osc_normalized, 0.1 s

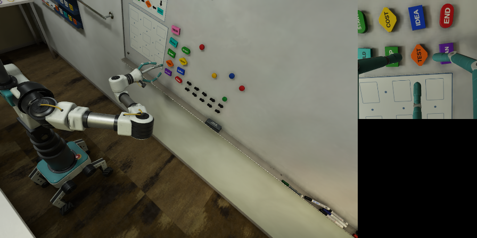R 702 -259 1081, 98 -19 0, 10 54 -83, 64, tips 0 -38 199, 33 19 200, -33 19 199. Base. Camera -44 -821 1819, 56 24 -79, 60 -78 19

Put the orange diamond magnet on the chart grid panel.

[0.045, -0.008, 0.002, -0.231, 0.065, -0.071, 0.27, 0.000, 0.000, 0.000, 0.000, 0.000, 0.000, 0.000, 0.000, 0.000, 0.000, 0.000, 0.000]
